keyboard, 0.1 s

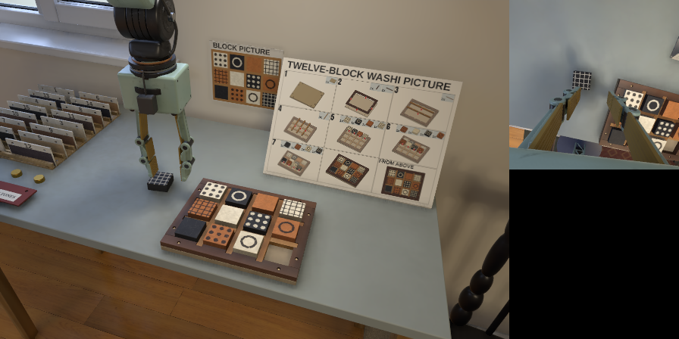R -186 534 705, 1 100 -2, 98 -2 -18, 67. Camera 614, 2 60 80, 100 -3 0

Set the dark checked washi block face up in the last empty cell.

> a9 f3 w8
